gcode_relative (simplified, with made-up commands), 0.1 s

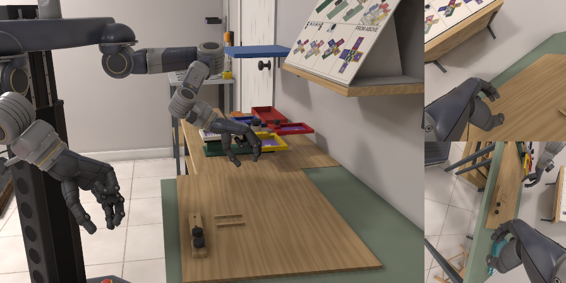R 556 -359 161, 62 -20 -76, 3 97 -23, 34, tips 15 23 124, 24 71 125, 6 71 125, -10 40 66, -22 39 60. L 578 156 117, 36 5 -93, -82 -45 -34, 33, tips 15 -23 124, 24 -71 125, 7 -71 125, -10 -41 66, -21 -39 60. Base. Camera 1069 -808 517, -50 81 -31, 85 52 -2

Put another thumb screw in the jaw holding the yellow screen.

T1 G91 G1 X0.0 Y0.0 Z0.0 A0.0 B0.0 C0.0 S33.9
T2 G91 G1 X1.1 Y-22.7 Z-3.5 A0.4 B1.9 C-2.6 S33.7
